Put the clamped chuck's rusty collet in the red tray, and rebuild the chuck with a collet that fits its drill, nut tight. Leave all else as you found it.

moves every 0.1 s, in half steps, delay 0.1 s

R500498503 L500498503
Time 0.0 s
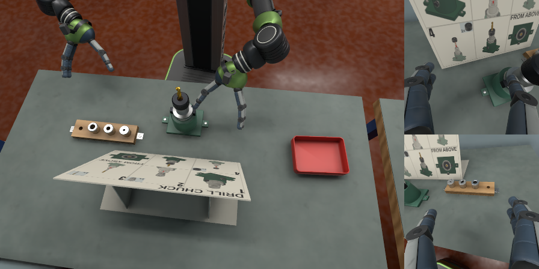C568 R403658374511558419401505490126t500425646i512574647m488574647e426619489 L508657332468565431411504546126t500575645i512426647m488426647e537618448

R500494503 L500492503
R500480503e498482499 L500480503e500482497
R500462503e498464499 L502460501e500464497
R502444501e498450499 L502444501e500448497
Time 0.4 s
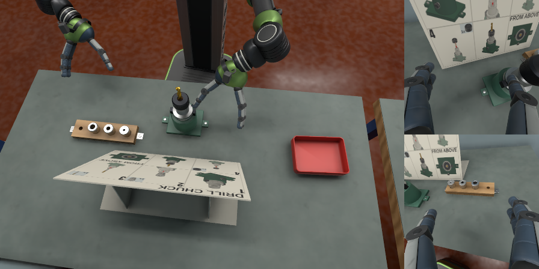C568 R403656374511558419401505490126t500425646i512574647m488574647e426619489 L508655332468565431411504546126t500575645i512426647m488426647e537617448

R502436501e498446499 L502436501e500444497
R502436501e498446499 L500438503e500444497
R500446503e498446499 L499446502e500446497
R500462503e498450499 L499460502e500450497
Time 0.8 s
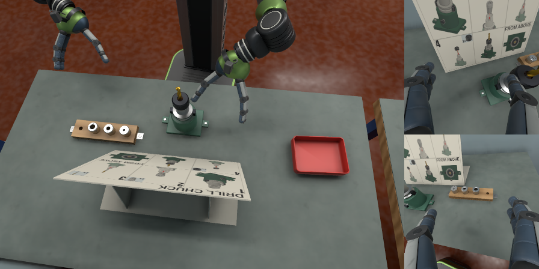C568 R403646374511558419401505490126t500425646i512574647m488574647e426610489 L508645332468565431411504546126t500575645i512426647m488426647e537609448

hold
hold
hold
hold
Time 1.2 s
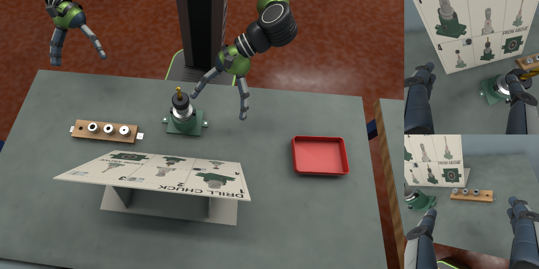C568 R403643374511558419401505490126t500425646i512574647m488574647e426604489 L508642332468565431411504546126t500575645i512426647m488426647e537602448

R513494503504502501500t500503500i500497500m500497500 L510494503504496498500t500497500i500504500m500504500
R528490504513502503500t500512500i500489500m500489500 L522492507512492494500t500488500i500512500m500512500
R551484507526506503500i500488500m500488500 L540486511520484490500t500488500i500512500m500512500
R571480507535508504500t500511499i500489499m500489499 L554482512528478487500t500489500i500511500m500511500
R585478509542510505500t500510499i500490499m500490499 L564478512532472482500t500489500i500511500m500511500
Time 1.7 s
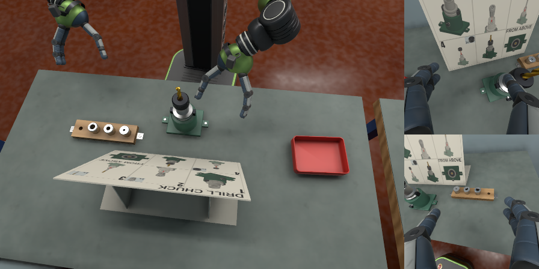C568 R406642374510563423401504491112t500435646i512564647m488564647e427604490 L511641332472570434410504543113t500566646i512436647m488436647e537602448

R595476509545510505500t500511500i500489500m500489500 L573476514532468482500t500489500i500511500m500511500
R601474508545510505500t500512500i500488500m500488500 L582474519530464485500t500489500i500511500m500511500
R607472510542512502500t500513500i500487500m500487500 L595472522523462490500t500489500i500511500m500511500
R617472513529510495500t500512500i500488500m500488500 L613468525517458498500t500489500i500511500m500511500
